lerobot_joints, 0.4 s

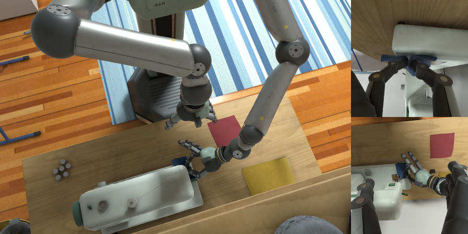R joints 126 17 -114 104 -69 29 85, 523 -60 342, 1 0 -100, 0 100 0, 126, tips 0 -75 145, 23 74 147, 0 74 147, -23 74 147. L joints 75 15 -107 61 -27 27 -34, 637 -86 80, -1 -74 -67, 100 -1 -1, 2, tips 0 9 144, 23 -104 128, 0 -10 146, -23 -104 128. Torso joints 771. Camera 762 -184 1196, -29 9 -95, 28 96 0
{"right_j1.pos": 126.4, "right_j2.pos": 17.1, "right_j3.pos": -114.2, "right_j4.pos": 103.9, "right_j5.pos": -69.4, "right_j6.pos": 28.7, "right_j7.pos": 84.8, "right_grip.pos": 100, "right_thumb_x.pos": 0.0, "right_thumb_y.pos": -75.3, "right_thumb_z.pos": 145.1, "right_index_x.pos": 23.0, "right_index_y.pos": 73.6, "right_index_z.pos": 146.7, "right_middle_x.pos": 0.0, "right_middle_y.pos": 73.6, "right_middle_z.pos": 146.7, "right_ring_x.pos": -23.0, "right_ring_y.pos": 73.6, "right_ring_z.pos": 146.7, "left_j1.pos": 75.0, "left_j2.pos": 15.1, "left_j3.pos": -106.9, "left_j4.pos": 61.4, "left_j5.pos": -26.5, "left_j6.pos": 27.2, "left_j7.pos": -34.2, "left_grip.pos": 2, "left_thumb_x.pos": 0.0, "left_thumb_y.pos": 9.5, "left_thumb_z.pos": 144.5, "left_index_x.pos": 23.0, "left_index_y.pos": -103.6, "left_index_z.pos": 128.1, "left_middle_x.pos": 0.0, "left_middle_y.pos": -10.1, "left_middle_z.pos": 146.2, "left_ring_x.pos": -23.0, "left_ring_y.pos": -103.6, "left_ring_z.pos": 128.1, "t1.pos": 771.5}

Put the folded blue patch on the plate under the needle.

{"right_j1.pos": 126.4, "right_j2.pos": 17.1, "right_j3.pos": -114.2, "right_j4.pos": 103.8, "right_j5.pos": -69.4, "right_j6.pos": 28.8, "right_j7.pos": 84.7, "right_grip.pos": 100, "right_thumb_x.pos": 0.0, "right_thumb_y.pos": -75.3, "right_thumb_z.pos": 145.1, "right_index_x.pos": 23.0, "right_index_y.pos": 73.6, "right_index_z.pos": 146.8, "right_middle_x.pos": 0.0, "right_middle_y.pos": 73.6, "right_middle_z.pos": 146.8, "right_ring_x.pos": -23.0, "right_ring_y.pos": 73.6, "right_ring_z.pos": 146.8, "left_j1.pos": 74.2, "left_j2.pos": 8.3, "left_j3.pos": -108.4, "left_j4.pos": 46.4, "left_j5.pos": -27.0, "left_j6.pos": 35.4, "left_j7.pos": -35.9, "left_grip.pos": 0, "left_thumb_x.pos": 0.0, "left_thumb_y.pos": 6.2, "left_thumb_z.pos": 142.8, "left_index_x.pos": 23.0, "left_index_y.pos": -103.4, "left_index_z.pos": 128.5, "left_middle_x.pos": 0.0, "left_middle_y.pos": -4.5, "left_middle_z.pos": 144.1, "left_ring_x.pos": -23.0, "left_ring_y.pos": -103.4, "left_ring_z.pos": 128.5, "t1.pos": 771.4}
